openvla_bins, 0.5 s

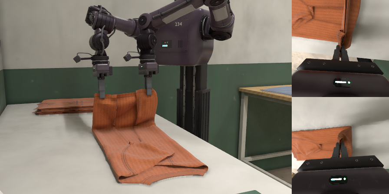R -174 -8 1108, 4 100 9, -31 -7 95, 4. L 10 -20 1168, 3 100 9, -31 -7 95, 4. Base. Camera 341, 0 -99 -16

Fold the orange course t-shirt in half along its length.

128 128 128 128 128 128 11 128 128 128 128 128 128 12 195 219 128
